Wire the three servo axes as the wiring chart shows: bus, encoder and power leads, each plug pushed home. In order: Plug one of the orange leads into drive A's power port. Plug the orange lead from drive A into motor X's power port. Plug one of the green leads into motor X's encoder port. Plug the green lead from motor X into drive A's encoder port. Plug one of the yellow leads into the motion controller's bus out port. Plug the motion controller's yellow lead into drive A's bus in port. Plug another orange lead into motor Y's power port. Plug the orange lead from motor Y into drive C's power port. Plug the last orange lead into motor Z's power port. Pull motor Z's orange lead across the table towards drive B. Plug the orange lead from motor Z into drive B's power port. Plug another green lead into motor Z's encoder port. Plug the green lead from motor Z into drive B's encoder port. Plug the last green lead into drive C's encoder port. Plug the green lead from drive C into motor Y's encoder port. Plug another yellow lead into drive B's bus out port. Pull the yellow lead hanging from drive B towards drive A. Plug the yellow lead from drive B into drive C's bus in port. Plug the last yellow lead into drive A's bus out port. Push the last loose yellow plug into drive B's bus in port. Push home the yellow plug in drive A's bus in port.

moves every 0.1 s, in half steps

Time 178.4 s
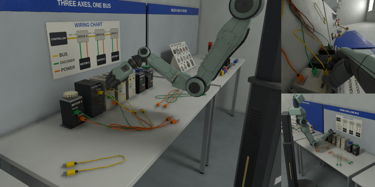C519 R459591552439572533450497413015t520532648i520581650m508553586r487549577e572579517

R537474486491510497500m500500503
R550466486485516494500m500500502
R560466492476526491500m500500502
R568470501466536488500m500500502
R573480516459544483500
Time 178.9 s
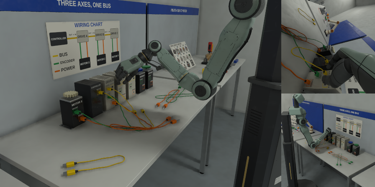C519 R476583550453584528430484430015t520532649i520580650m508553589r487548580e579582514

R576488532453548478500
R578502548448550474500
R581518559446550474500
R581532570444548477500
R581542575442546479500
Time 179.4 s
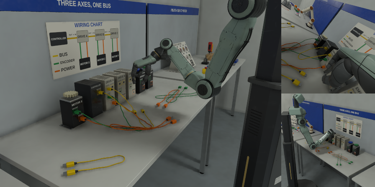C519 R499587563479598496404479481015t520532649i520580650m508553590r487548580e585582519

R583550575441544481500
R583556575444540484500
R578560567449536488500
R572558558452532491500
R565556549460528494500
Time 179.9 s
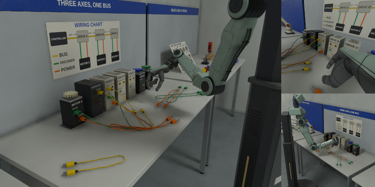C519 R519601578482588456403490521015t520532649i520580650m508553590r487548580e593581527

R560552541465524496500
R550548531474518497500
R540544525479514499500
R528536517485510499500
R518528509492508499500
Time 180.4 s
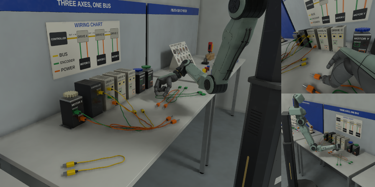C519 R532614586473574438408499539015t520532649i520580650m508553590r487548580e598581530

R509516503496504499500
R502506501
hold
hold
R495498485
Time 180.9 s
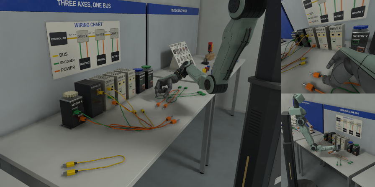C519 R532615586473573438408500540015t520532649i520580650m508553590r487548580e598581530

R488500470
R482508457
R479518452
R485530460
R491536478
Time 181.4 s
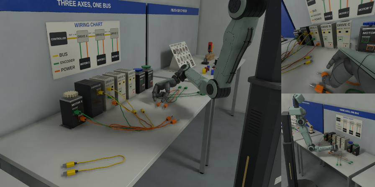C519 R528620576473574438408500540015t520532649i520580650m508553590r487548580e599584521

R497530490
R499522497
R500512500
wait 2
Rt499501500
Rt499505500i500496500
